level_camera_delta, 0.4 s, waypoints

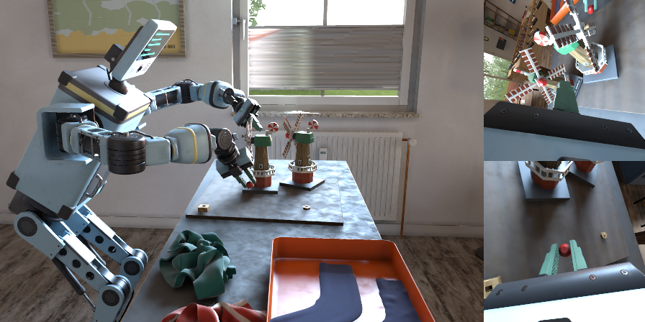R 19 469 1509, 47 78 41, 88 -45 -15, 23. L 63 354 1849, 47 49 -73, -55 81 19, 0. Base. Camera 573, 0 26 97, 100 1 0

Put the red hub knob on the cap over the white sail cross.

R481455556471475466477 L524499471487492547501 B500500500
